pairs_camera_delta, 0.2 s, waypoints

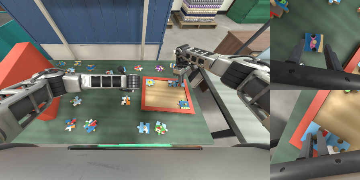R 321 -57 626, 26 77 58, -78 52 -34, 10. L -57 -33 585, -24 0 97, 92 -34 22, 44. Base. Head 0 57. Camera 534, 0 -55 -84

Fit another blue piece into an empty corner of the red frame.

R: position x=+0 y=+3 z=+5 grip=-10 | base forward=+0 left=+0 turn_left=+0.0
